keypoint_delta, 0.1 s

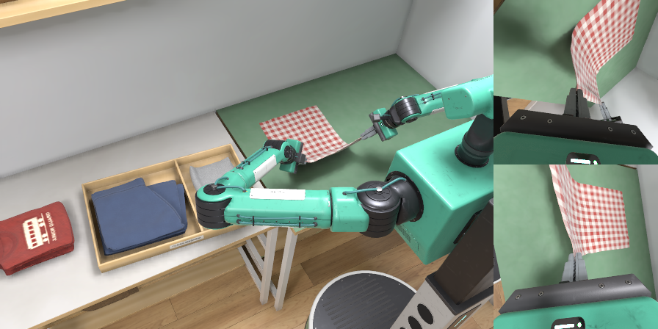R 480 1230 1187, -48 85 20, -40 -42 81, 2. L 235 1232 1060, 54 72 44, 22 -62 75, 2. Base. Camera 2166, 2 76 64, 100 -3 0

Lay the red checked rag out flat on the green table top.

R512525474497497511501500503 L510523479503503493502498501 B500500500
